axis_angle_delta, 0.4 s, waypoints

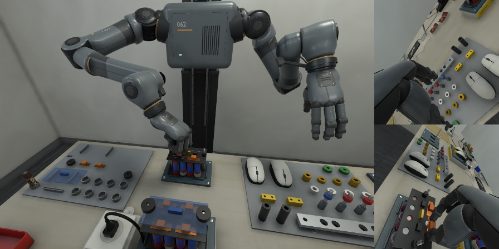R 493 -37 852, 0 -1 -100, 37 93 -1, 4, tips 17 31 123, 25 59 124, 6 44 67, -13 41 60. L 438 346 946, -13 27 -96, -98 11 16, 96, tips 17 13 122, 29 -106 123, 6 -107 125, -18 -107 121. Base. Camera 885 38 1190, -85 -10 -52, -11 99 -2

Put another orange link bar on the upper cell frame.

right position: 0.0 -0.1 -0.4; rotation: 0.45 0.32 -0.83 1.8; gripper: 0.0; thumb: 0.1 0.5 -0.1; index: 0.0 -0.5 -0.1; middle: 0.0 0.0 0.0; ring: 0.0 0.0 0.0
left position: 0.0 0.0 0.0
base: 0.0 0.0 0.0
